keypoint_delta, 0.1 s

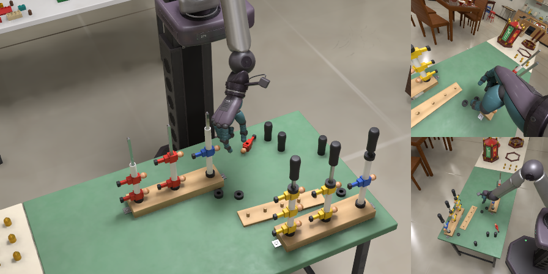R 40 1252 1322, 23 95 -22, -70 0 -71, 27, tips 15 18 124, 15 76 126, 6 44 74, -10 40 66, -21 39 60. Base. Camera 1464, -3 68 73, 100 4 0

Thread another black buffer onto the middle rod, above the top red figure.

R507586497503500503496500497t500500500m500500500r500500499l500500499 B500500500
